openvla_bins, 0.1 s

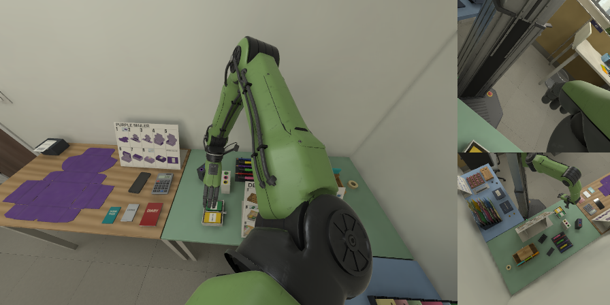R -61 154 644, -14 67 73, -4 73 -68, 96, tips 15 -31 111, 21 125 112, 4 125 113, -13 126 109. Base. Head -49 46. Camera 828, 0 -70 -72

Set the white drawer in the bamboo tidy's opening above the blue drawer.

128 132 132 128 128 128 255 128 128 128 128 128 128 128 128 128 128 128 128 128 128 128 128 128
